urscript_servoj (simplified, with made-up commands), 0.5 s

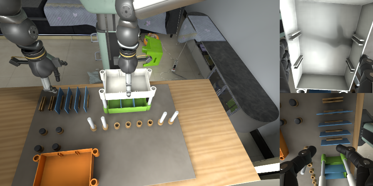R joints 114 52 -122 132 -71 3 -12, 393 -242 983, 0 0 -100, -100 1 0, 38, tips 0 -29 145, 23 102 129, 0 27 147, -23 103 129. L joints 104 17 -111 125 -69 2 16, 370 48 963, 0 0 -100, 100 0 0, 126, tips 0 75 145, 23 -78 144, 0 -78 144, -23 -78 144. Torso joints 788. Base. Camera 778 10 1458, -55 14 -82, 12 99 9
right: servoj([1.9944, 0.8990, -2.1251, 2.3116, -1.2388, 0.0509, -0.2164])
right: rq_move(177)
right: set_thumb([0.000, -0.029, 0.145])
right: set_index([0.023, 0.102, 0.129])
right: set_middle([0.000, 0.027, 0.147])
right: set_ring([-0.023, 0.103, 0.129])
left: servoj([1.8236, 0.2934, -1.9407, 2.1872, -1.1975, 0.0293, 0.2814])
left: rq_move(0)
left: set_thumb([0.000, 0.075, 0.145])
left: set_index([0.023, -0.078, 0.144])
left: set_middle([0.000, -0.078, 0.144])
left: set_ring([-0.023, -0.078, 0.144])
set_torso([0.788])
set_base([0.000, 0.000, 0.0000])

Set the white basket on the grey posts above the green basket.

right: servoj([1.9940, 0.8985, -2.1252, 2.3095, -1.2386, 0.0518, -0.2180])
right: rq_move(176)
right: set_ring([-0.023, 0.102, 0.130])
left: servoj([1.8042, 0.2866, -1.9533, 2.1737, -1.1911, 0.0091, 0.2722])
left: rq_move(12)
left: set_thumb([0.000, 0.045, 0.152])
left: set_index([0.023, -0.062, 0.149])
left: set_middle([0.000, -0.061, 0.150])
left: set_ring([-0.023, -0.062, 0.149])
set_base([0.000, 0.000, 0.0002])
